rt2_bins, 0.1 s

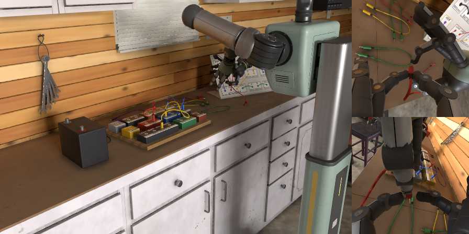R 561 -159 192, 16 90 -41, 85 9 52, 19, tips 0 -20 128, 23 98 133, 0 17 130, -23 99 132. L 543 -148 212, 50 -45 -74, -16 -89 43, 5, tips 0 13 144, 23 -84 143, 0 -10 146, -23 -78 145. Base. Camera -611 1358 658, 67 -66 -33, -70 -71 -2

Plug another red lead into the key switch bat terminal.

0 128 128 128 128 128 128 215 128 128 128 128 129 127 128 128 128 128 128 128 128 128 128 128 128 128 255 128 128 128 128 128 128 128 128 128 128 128 128 128 128 128
